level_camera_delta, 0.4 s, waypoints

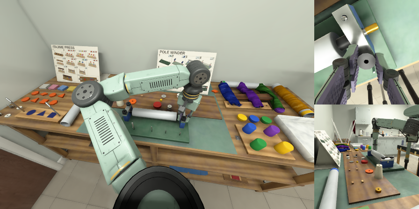R 137 424 332, 0 100 0, 81 0 -58, 24. Base. Head 2 45. Camera 530, 0 71 71, 100 0 0

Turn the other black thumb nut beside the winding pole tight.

R500500501500565500512 B500500500
